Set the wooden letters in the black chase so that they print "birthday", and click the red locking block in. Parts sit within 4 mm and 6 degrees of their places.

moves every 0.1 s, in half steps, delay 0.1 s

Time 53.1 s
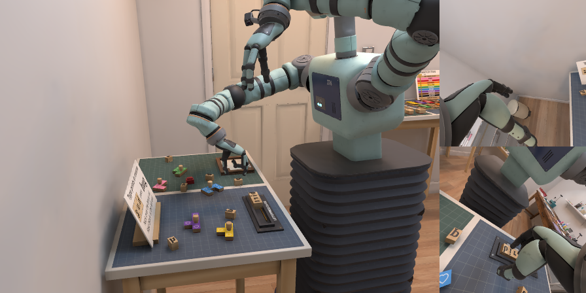C518 R508603493500600500598500481026t513513605i513566606m505536562e510556562 L518524420500600500549500587081t513510603i518411604m503410605e591496400

Li498500500m500524497
Li496500500m501545480
Li496500500m501545466
Lm501528462
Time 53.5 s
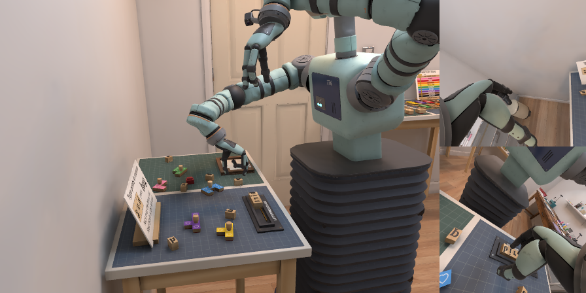C518 R508603493500600500598500481026t513513605i513566606m505536562e510556562 L518524420500600500549501587066t513510603i514411604m504453588e591496400

Lm500510476
Lm501503492
Lm500501496
R501496506 L501498504t500498501i500502501
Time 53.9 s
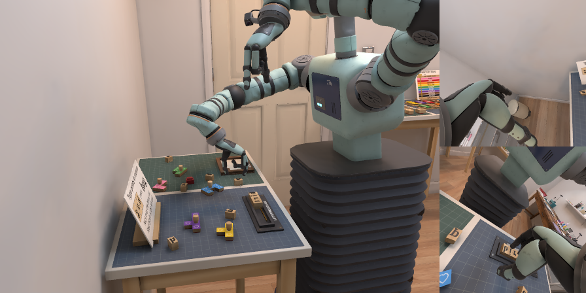C518 R508603493500600500598500481026t513513605i513566606m505536562e510556562 L518524420500600500549501587060t513511603i513412604m505464565e591496400

R498496521500508500500 L493512505500508500500t500493501i500508501
R491494540500518500500 L479532508500518500500t500488501i500512501
R481492564500530500500 L465556510500532500500t500488501i500512500
R475490584500542500500 L453576513500546500500i500511500
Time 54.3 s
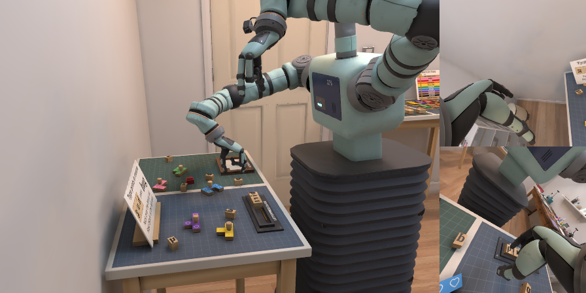C518 R507602499500600500596500472026t513513605i513566606m505536562e509557568 L514530421500600500558500582048t513503604i513422606m505464562e590498400

R473488594500554498500 L446586514500558500500t500494499i500510500
R472488601500564498500 L443590512500566500500t500497498i500505500
R470488601500570500500 L443592512500572502500t500493499i500504500
R470488601500572500500 L441592513502576502500t500498500i500505500
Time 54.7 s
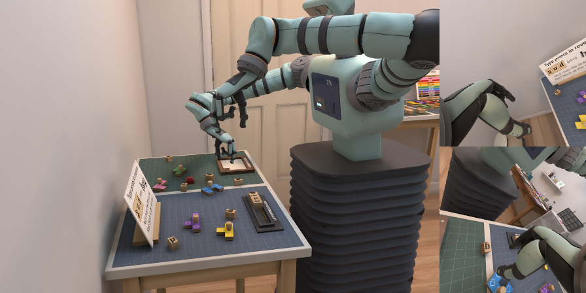C518 R500600520500600500574500433026t513513605i513566606m505536562e510558595 L502550423501600499588500548034t513494605i513433605m505464562e587506397

R472490601500574498500 L441594513502580502500t501483498i502520496m501500498
R470490601500576498500 L441594511502582502500t500497500i499500500m501500500e455538500
R469488599500574500500 L441594511500582502500t500498500m500500501
R469488599500574500500 L441594511500580502500
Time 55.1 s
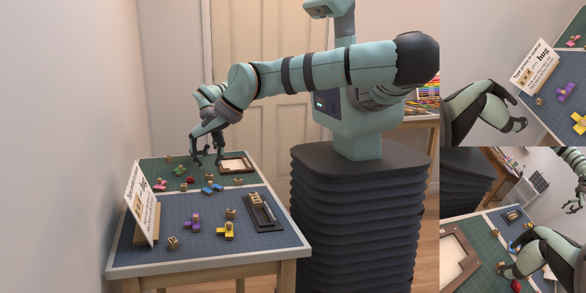C518 R493598542500600500525500403026t513513605i513566606m505536562e521555623 L488571426501600500599499489020t513485604i514441605m506464562e580514395

R470490601500570498500 L441594511500576502500i500496500
R471490599500564498500 L439594511502574502500
R472490593502558500500 L441596511502568502500
R475490586502548500500 L445596512500562502500
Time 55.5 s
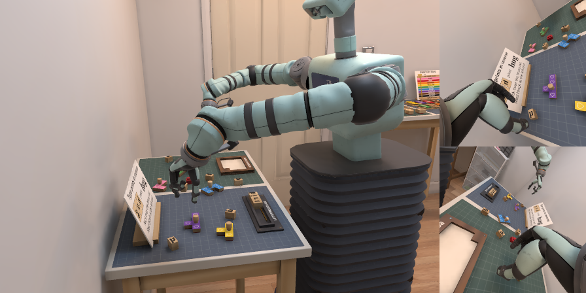C518 R486597564500600500472500404026t513513605i513566606m505536562e536546641 L474592428501600500577499436025t513487605i513434605m505464563e563530399

R482492568500534500500 L459588510500550502500
R488494547500522500500 L475576509500536502500
R494496525500510502500 L491556506500520502500e463556554
L500534502e485540531
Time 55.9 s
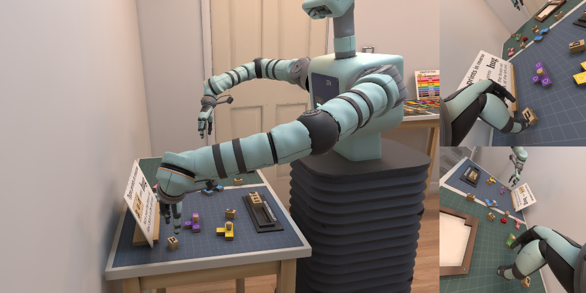C518 R482596578500600500450500413026t513513605i513566606m505536562e545538647 L466611430500600501552500414026t513487605i513434605m505464563e547550414

L504516501498500500500e493520516
Le495508507
hold
L502496500
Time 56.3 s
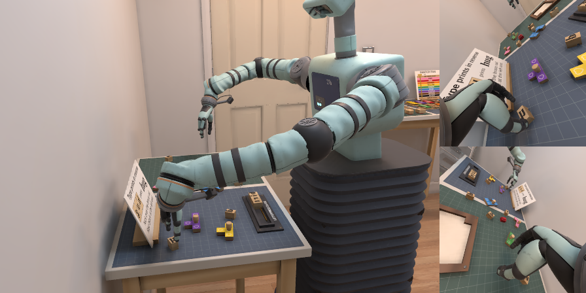C518 R482596578500600500450500413026t513513605i513566606m505536562e545538647 L466615430500600500551500414026t513487605i513434605m505464563e546555417

hold
R502496500
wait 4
L502506498t500494500i500505500
L501514496
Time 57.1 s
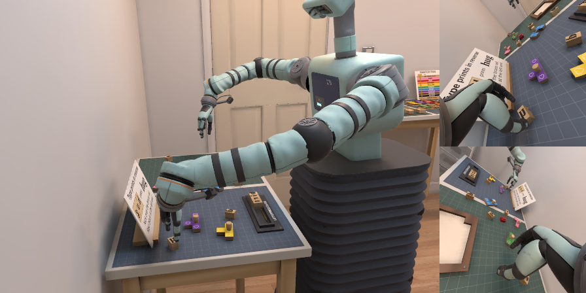C518 R482596578500600500451500413026t513513605i513566606m505536562e545538647 L466615430500600500551500414025t513487605i513434605m505464563e546555417

L504518497i500505500
L504516499500498500500t500495500i500505500
L504512499t500496500i500505500
L504506499t500496500i500505500
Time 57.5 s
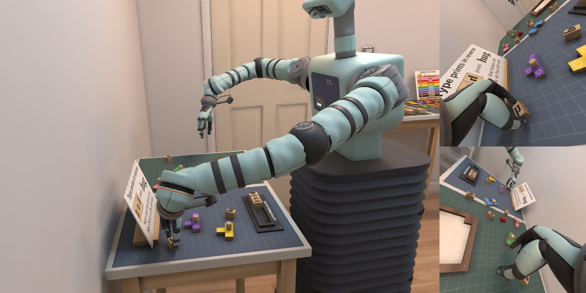C518 R482596578500600500451500413026t513513605i513566606m505536562e545538647 L466619429500600500552500414016t513480605i513441605m505464563e545557419

Lt500495500i500503500
Lt500497499i500504499m500500499
Lt500492498i501509498m500500498
L502494502t501487496i502514496m500500497
L502480502
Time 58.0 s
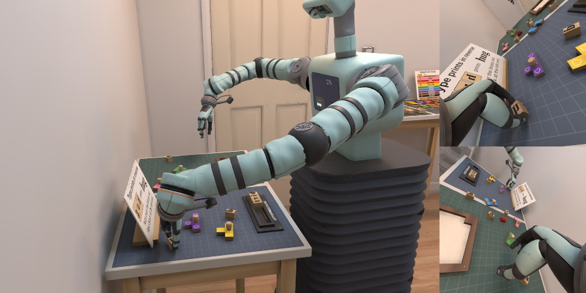C518 R482596578500600500451500413026t513513605i513566606m505536562e545538647 L466620429500600500552500414012t513478604i513443605m505464561e545558420

L506464501500504500500t501486496i502514496m500500497
L523448512500518500500
L542442527500536500500i501514496m500500497
L565460543502556500500
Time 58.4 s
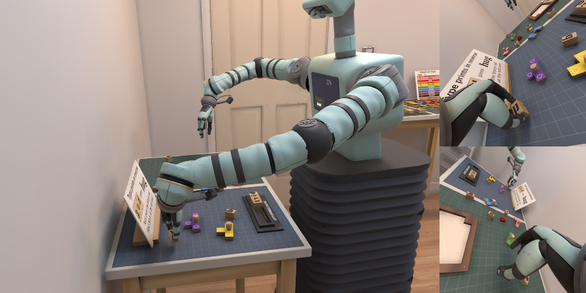C518 R482596578500600500451500413026t513513605i513566606m505536562e545538647 L467613430500600500546499411012t513478604i514443605m505464558e546555416

L583484554502574500500e515494483
L585496556502582500500m500500497e507498493
L581496556502584498500e498502502
L579498555502584498500e493502507
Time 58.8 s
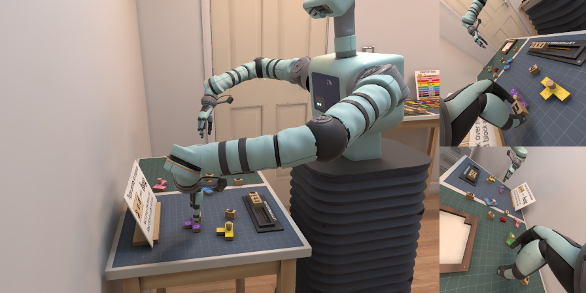C518 R482595578500600500451500413026t513513605i513566606m505536562e545538647 L483609441499600499497499400012t513478604i512443605m505464556e551552411

L579496553502586498500
L579496553502586498500m500499499
L579498555502584498500
L583498556500584498500
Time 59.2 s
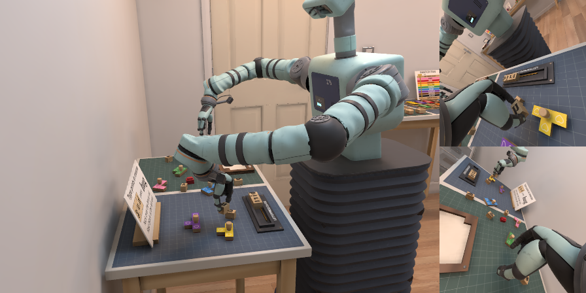C518 R482596578500600500451500413026t513513605i513566606m505536562e545538647 L500609452499600500437499422012t513478604i512443605m505463554e550552411

L586498558500582498500
L579500553502570498500
L567506545502554498500
L544512529500532498500
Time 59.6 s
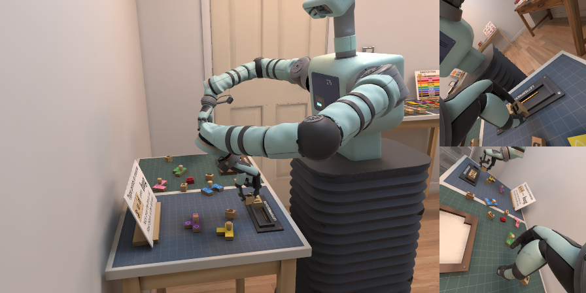C518 R482596578500600500451500413026t513513605i513566606m505536562e545538647 L518609464499600500404499471012t513478604i512443605m505463553e548553414

L521516514500516498500
L509510504
hold
L502498500502500500500
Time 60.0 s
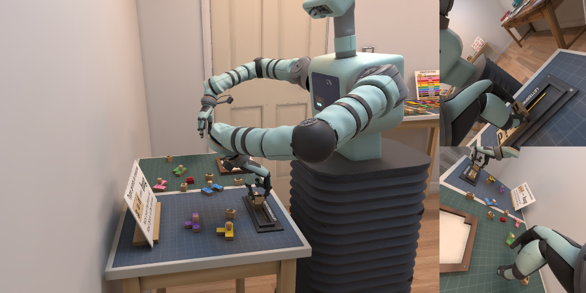C518 R482596578500600500451500413026t513513605i513566606m505536562e545538647 L524612468500600499401500486012t513478604i512443605m505463553e547555416

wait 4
L502498498
hold
L502498498
hold
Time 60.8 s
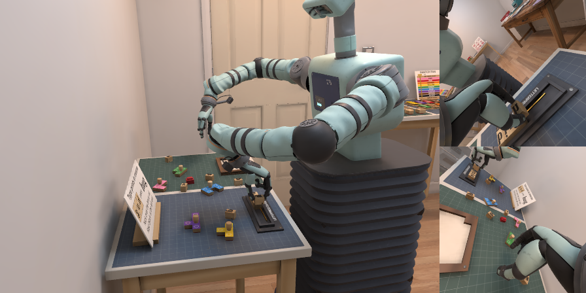C518 R482596578500600500451500413026t513513605i513566606m505536562e545538647 L524612468500600500401500487012t513478604i512443605m505463553e547555416

hold
L504506499498502511500
L504516499497504519500
L506516499497504519500
L506514499497502517500t500487497m500499499
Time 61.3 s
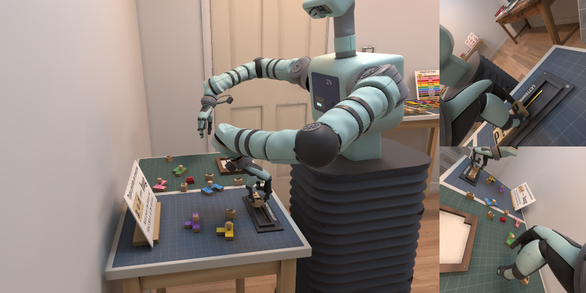C518 R482596578500600500451500413026t513513605i513566606m505536562e545538647 L524615468492600499401492488012t513478604i512443605m505463553e549557415

L504510499498500513500
L504506499
L506502499
L506500501502500498500
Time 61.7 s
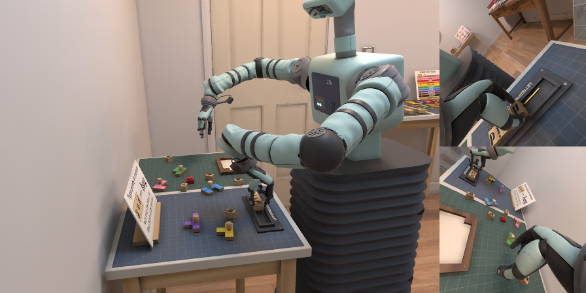C518 R482596578500600500451500413026t513513605i513566606m505536562e545538647 L524617468485599498402484489013t512478604i512444605m505462552e551560413

L502502502502500491500
L498504500502500487500
L494504501503500481500
L494504503502500479500
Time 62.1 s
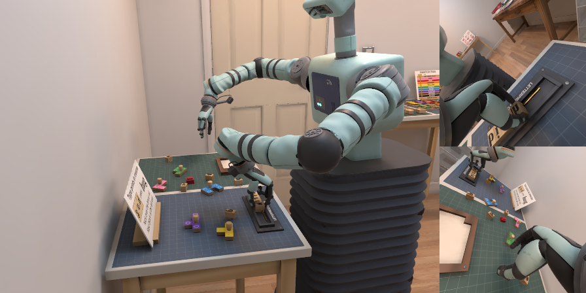C518 R482596578500600500451500413026t513513605i513566606m505536562e545538647 L524618469492600499401492489013t512478604i512444605m505462552e550560415

L496502503502500487500
L498502502
hold
hold
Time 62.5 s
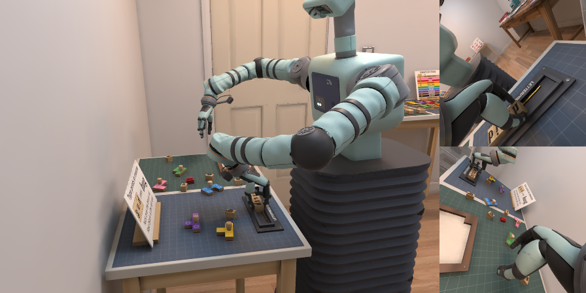C518 R482595578500600500451500413026t513513605i513566606m505536562e545538647 L523619469501600500401501489013t513478605i512444605m505462552e547560418

hold
L502500500t500490497i502511497
Lt500497499i501504499
Lt500501500i500499500
L502498500t500501500i500499500
Lt500502500i500498500
L502496500t500502500i500498500
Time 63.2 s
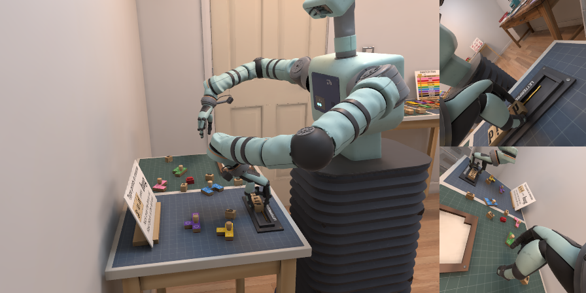C518 R482596578500600500451500413026t513513605i513566606m505536562e545538647 L523619470501600500401501489015t513479605i513442605m505462552e547560418

L502486498t500506500i500494500m500501502
L502474498t500507500i500492500m500501505
L502462500i500494500m500502506
L502452500m500501506
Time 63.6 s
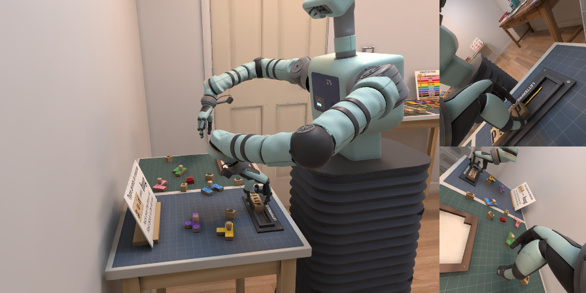C518 R482596578500600500451500413026t513513605i513566606m505536562e545538647 L523616469500600500401500489022t513484605i513437605m505463554e547558417

L502450500m500500505
L502454500
L504464497m500500502
L503474495
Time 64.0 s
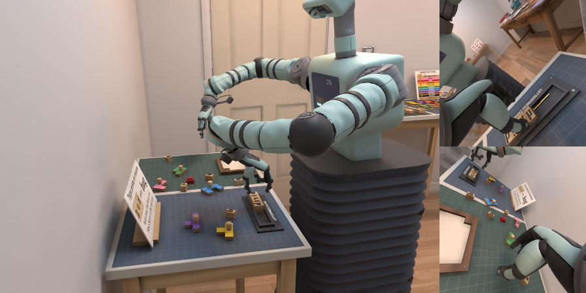C518 R482596578500600500451500413026t513513605i513566606m505536562e545538647 L523606470500600500401500489026t513487604i513434605m505463561e546551416

L502486498m500500501
hold
hold
B499501504
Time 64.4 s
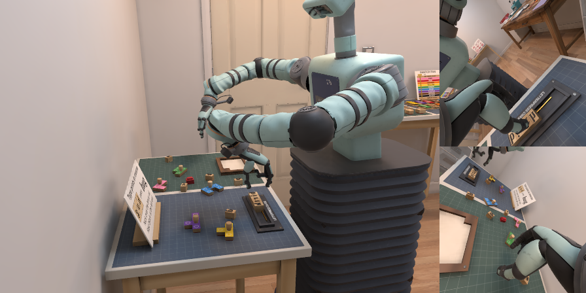C518 R482596578500600500451500413026t513513605i513566606m505536562e545538647 L523603469500600500401500489026t513487604i513434605m505464562e545548415

B495505516
B490509533
B485513548
B482516558
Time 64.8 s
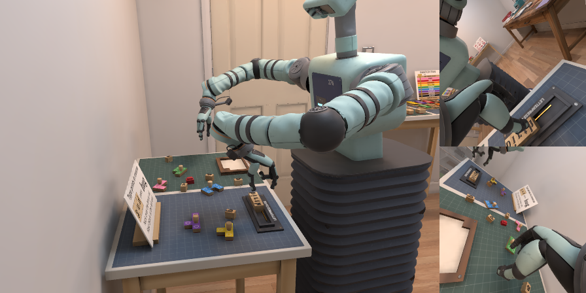C518 R481596570500600499455499411026t513513605i513566606m505536562e542538642 L528603464501600500401501484026t513487604i513434605m505463562e554548410

B480517563
B480517563
B482516557
B486512546
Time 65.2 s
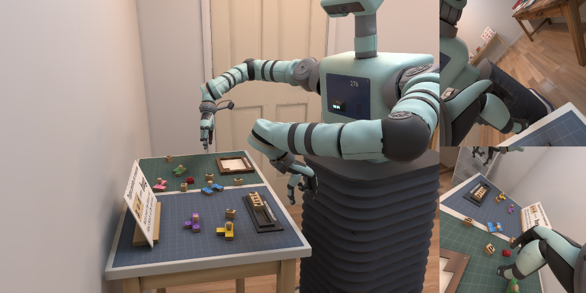C518 R486595539500600500473500404026t513513605i513566606m505536562e531538622 L552603444500600500406500465026t513487604i513434605m505463562e586548397

B491508531
B496504513
hold
hold
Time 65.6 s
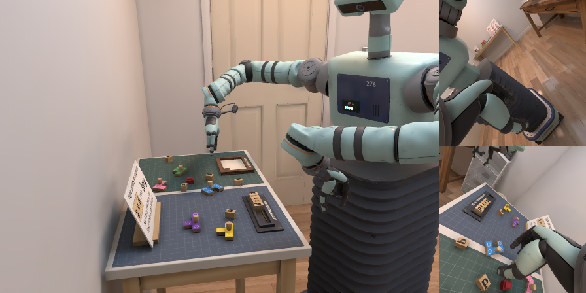C518 R491595524500600500482500402026t513513605i513566606m505536562e526538611 L566603435500600501410500456026t513487604i513434605m505463562e604548392

hold
hold
hold
hold
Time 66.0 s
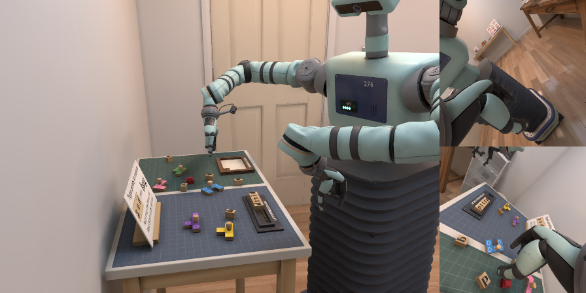C518 R490596525500600500482500402026t513513605i513566606m505536562e527538611 L565603436500600500410500456026t513487604i513434605m505463562e604548392

hold
hold
L481498509500486500500
L459500520500468500500
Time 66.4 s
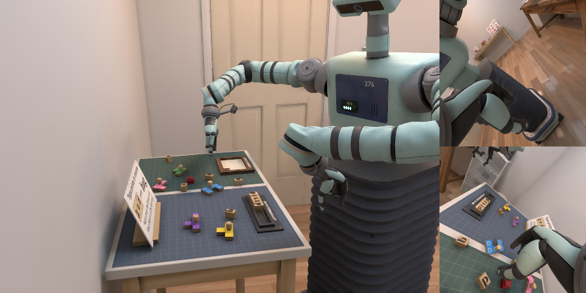C518 R490596525500600500482500402026t513513605i513566606m505536562e527538611 L565603436500600500410500456026t513487604i513434605m505463562e604548392

L440500527500446500500
L426500532500428502500
L423502534498418502500
L427502534498414502500
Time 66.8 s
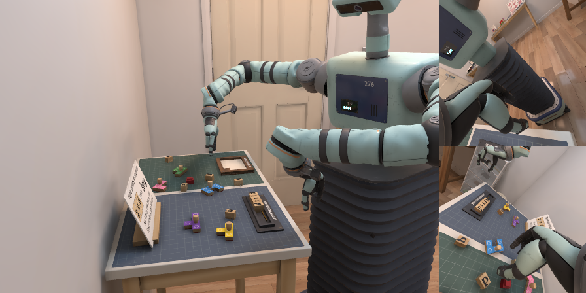C518 R490596525500600500482500402026t513513605i513566606m505536562e527538611 L552604442501600500433501426026t513487604i513434605m505463562e599551396

L428500531500412502500
L430500529501412504500
L432500531501412504500
L432500531500412502500
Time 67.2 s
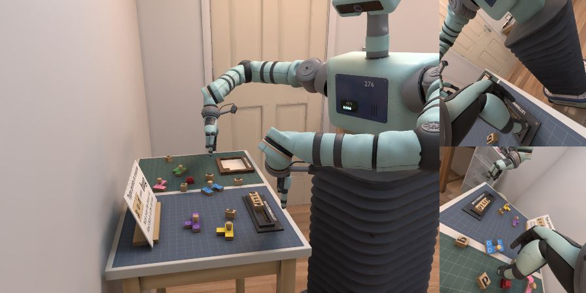C518 R490596525500600500482500402026t513513605i513566606m505536562e527538611 L535605449501600499493500400026t513487604i513434605m505463562e597555398

L430500531500410502500
L426500532499410504500
L423500534499412504500e458472528
L421504537501414504500
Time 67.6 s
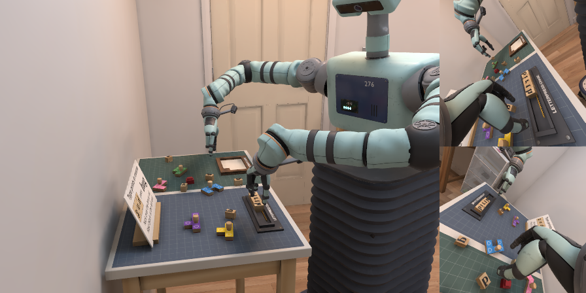C518 R490596525500600500482500402026t513513605i513566606m505536562e527538611 L519606456501600499557499418026t513487604i513434605m505463562e593553401

L431518533501426504500
L447534524501444504500
L472536513499468504500
L492528503498488502500
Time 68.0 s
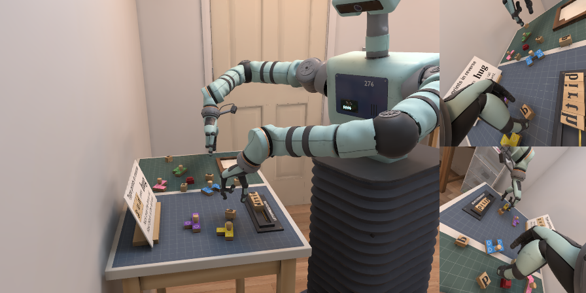C518 R490596525500600500482500402026t513513605i513566606m505536562e527538611 L504610463501600500592499460026t513487604i513434605m505463562e583551410

L502514498
hold
hold
hold
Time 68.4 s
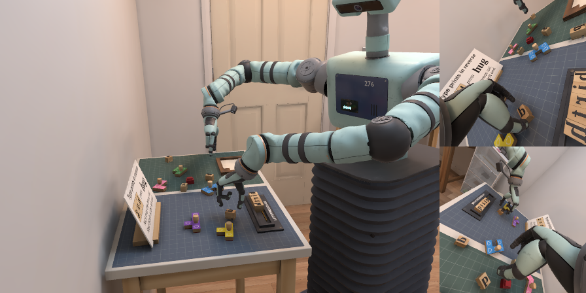C518 R490596525500600500482500402026t513513605i513566606m505536562e527538611 L503615463500600500594500465026t513487604i513434605m505463562e582554412

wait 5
L504496499
hold
hold
L502506500t500497500i500503500
L502514498t500495500i500505500
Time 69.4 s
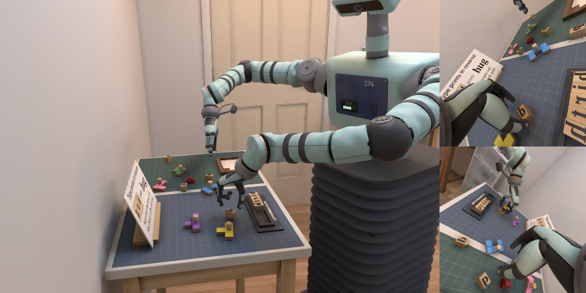C518 R490596525500600500482500402026t513513605i513566606m505536562e527538611 L503615463500600500594500465026t513487604i513434605m505463562e583554412

L504518497500498502500i500505500
L504516497t499495500i500505500
L502512498t499496500i500505500
L502506500t500496500i500505500
